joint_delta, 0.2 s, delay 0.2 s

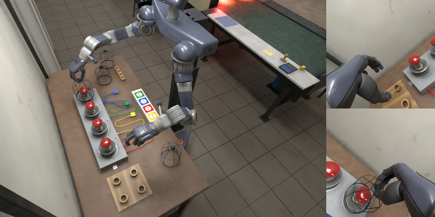R joints 37 64 -67 96 37 -82 38, 576 -145 236, 7 -2 -100, 99 11 7, 10, tips 16 35 124, 24 60 125, 6 59 125, -10 43 56, -22 42 51. L joints 78 38 -31 107 61 -88 -26, 450 430 278, 34 -5 -94, -93 14 -34, 62, tips 15 -8 125, 24 -86 126, 6 -85 126, -10 -41 66, -21 -39 60. Torso joints 627. Base. Camera 610 877 1117, -34 -52 -78, -88 48 6

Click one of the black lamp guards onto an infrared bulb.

R517455454492456548504490t501514495i499494498m499491496r500500500l500500500 L500501500500500499501499t500500500i501500500m500500500r500500499l500500500 B500500500
